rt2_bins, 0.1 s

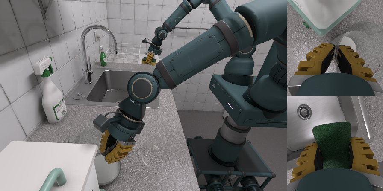R 578 -347 1037, 33 -7 -94, -22 -98 0, 48. L 689 453 1044, 42 28 -86, 65 -76 7, 1. Camera 613 709 1376, -1 -86 -52, -100 -2 4

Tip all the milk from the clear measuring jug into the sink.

0 128 128 128 128 128 128 124 128 122 137 128 129 124 255
